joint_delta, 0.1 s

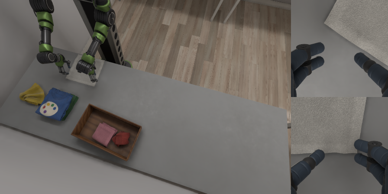R joints -21 1 75 7 -110 12, 372 -98 861, 9 2 -100, 98 16 9, 43, tips 0 -31 145, 12 30 147, -12 29 147. L joints -8 -4 81 23 -104 37, 368 144 862, 8 2 -100, -86 -50 -7, 44, tips 0 31 146, 12 -30 146, -12 -30 146. Torso joints 843. Base. Camera 749 680 1835, -33 -9 -94, -29 96 1

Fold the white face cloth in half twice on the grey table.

R523512477550514575501t500500500i500500500m500500500 L466527462484493471499t500500499i500500500m500500500 B500500500
